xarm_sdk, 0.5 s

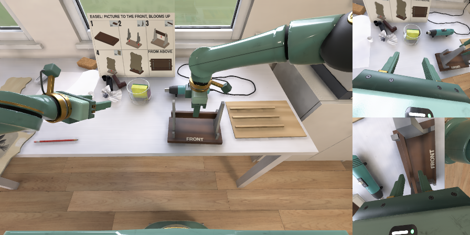R 528 -75 109, -1 0 -100, -100 4 1, 36. L 483 249 207, 72 -26 -65, -34 -94 -1, 62. Base. Head 0 54. Camera 148 0 582, 59 0 -81, 0 -100 0
right.set_servo_cartesian([528.3, -75.3, 108.8, 179.5, 0.1, -92.4])
right.set_gripper_position(276)
left.set_servo_cartesian([482.9, 248.9, 206.9, -179.5, -49.5, -20.3])
left.set_gripper_position(476)
base.move(0.0, 0.0, 0.0)
head.move(-0.1, 54.1)

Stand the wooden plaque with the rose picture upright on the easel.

right.set_servo_cartesian([527.0, -81.3, 193.3, 180.1, -0.8, -90.8])
left.set_servo_cartesian([482.7, 248.9, 207.0, -179.5, -49.5, -20.3])
base.move(0.0, 0.1, 0.0)
head.move(-0.2, 54.0)
